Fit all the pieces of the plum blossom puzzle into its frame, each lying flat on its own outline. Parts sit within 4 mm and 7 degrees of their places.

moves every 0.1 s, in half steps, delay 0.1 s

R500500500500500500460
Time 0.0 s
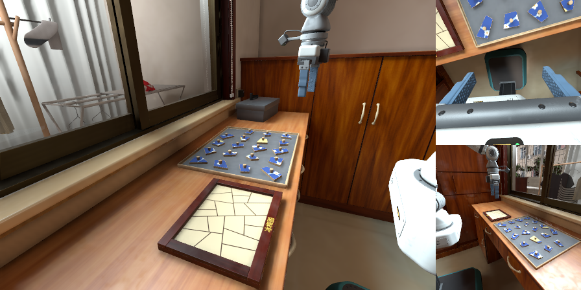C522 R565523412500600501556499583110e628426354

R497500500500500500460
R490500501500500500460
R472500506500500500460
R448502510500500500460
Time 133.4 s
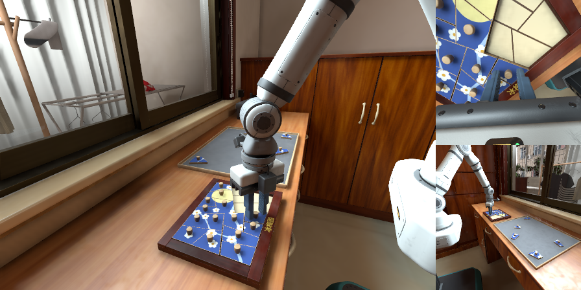C522 R517582348500600500590500544026e572447349

R528472565500502500500
R541482592500504500500
R550492612500504500500
R554498624500504500500
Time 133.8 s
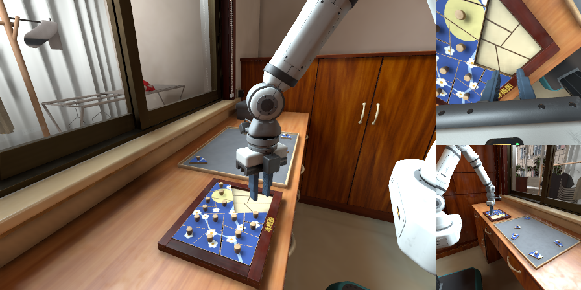C522 R522576360500600500591500543026e578443355

R555500629500504500500
R557500627500504500500
R557500627501504499500
R557500627501504499500
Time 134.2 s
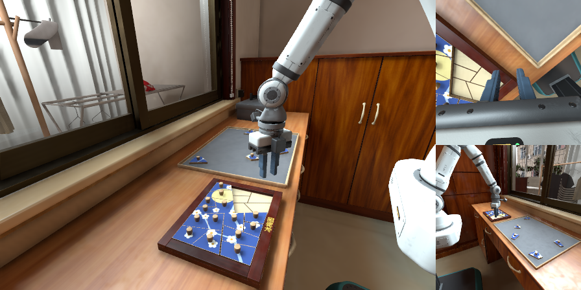C522 R533576385499600499592501540026e584441367

R555500629501504499500
R555500629501506499500
R557500630
R555500629503504500500
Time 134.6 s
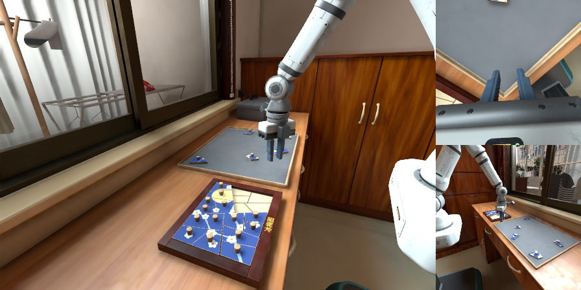C522 R544576411500600499593500537026e589442380

R555500629501504501500
R555500629500504500500
R555500631501504499500
R555502631501504499500
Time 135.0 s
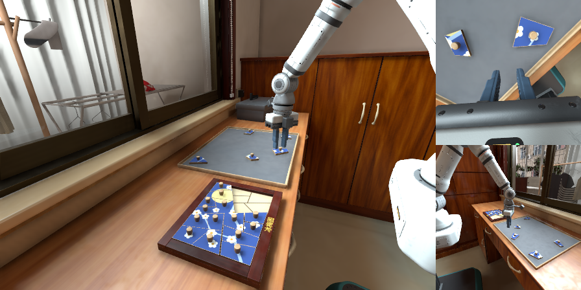C522 R555575437499600499594501534026e595445393

R555500629501504499500
R555500629501506499500
R555500629
R555502629503504500500
